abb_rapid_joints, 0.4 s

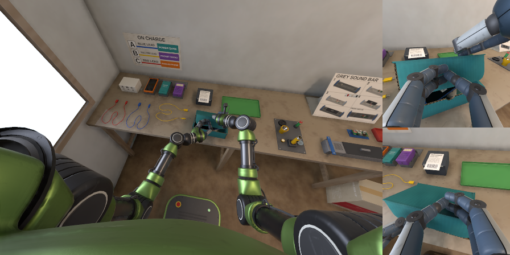R joints -7 5 103 48 -72 65, 629 -67 176, 72 17 -67, 23 -97 0, 0, tips 0 -4 144, 12 6 146, -12 4 146. L joints -14 -6 94 79 -51 14, 579 -12 150, 89 -39 -22, -40 -92 0, 0, tips 0 4 144, 12 -5 146, -12 -3 146. Torso joints 684. Base. Camera 99 11 874, 51 9 -86, 17 -99 0
T_ROB_R: MoveAbsJ [-6.6,4.8,103.5,47.6,-72.4,65.2], vmax, fine, tool0;
T_ROB_R: g_MoveTo 0.0;
T_ROB_R: Set_thumb [0.0,-3.6,144.2];
T_ROB_R: Set_index [11.5,5.8,145.8];
T_ROB_R: Set_middle [-11.5,4.2,146.4];
T_ROB_L: MoveAbsJ [-13.7,-6.4,94.4,79.1,-50.9,13.5], vmax, fine, tool0;
T_ROB_L: g_MoveTo 0.0;
T_ROB_L: Set_thumb [0.0,4.1,144.2];
T_ROB_L: Set_index [11.5,-4.9,146.0];
T_ROB_L: Set_middle [-11.5,-3.1,145.6];
Set_torso [683.5];
Set_base [0.0,0.0,0.0];

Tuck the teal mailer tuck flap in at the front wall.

T_ROB_R: MoveAbsJ [-6.8,4.5,103.5,47.2,-73.2,66.3], vmax, fine, tool0;
T_ROB_R: Set_thumb [0.0,-3.3,144.3];
T_ROB_R: Set_index [11.5,5.3,145.7];
T_ROB_R: Set_middle [-11.5,3.0,145.9];
T_ROB_L: MoveAbsJ [-13.8,-5.5,87.6,88.7,-49.4,-0.2], vmax, fine, tool0;
T_ROB_L: g_MoveTo 0.3;
T_ROB_L: Set_thumb [0.0,3.5,144.0];
T_ROB_L: Set_index [11.5,-5.3,145.7];
T_ROB_L: Set_middle [-11.5,-3.4,145.6];
Set_base [0.1,0.0,0.0];
